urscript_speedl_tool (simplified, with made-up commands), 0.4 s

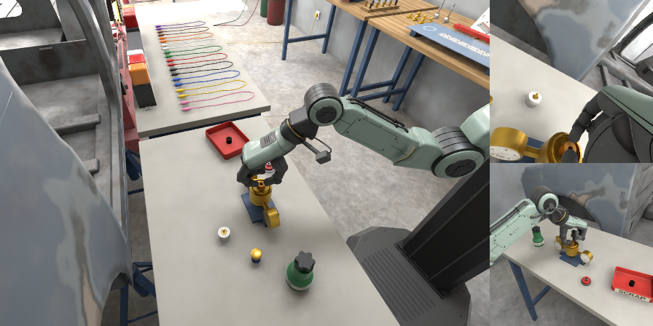R 41 547 438, 0 100 0, -100 0 -5, 5, tips 22 38 129, 25 70 131, 8 54 75, -14 52 67. Camera 642, 0 73 69, 100 0 0

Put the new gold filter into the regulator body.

speedl(in_tool([-0.002, -0.001, 0.009, 0.00, 0.00, 0.75]), a=5)
rq_move(255)
set_thumb([0.000, 0.000, 0.000])
set_index([0.000, 0.000, 0.000])
set_middle([0.000, 0.000, 0.000])
set_ring([0.000, 0.000, 0.000])
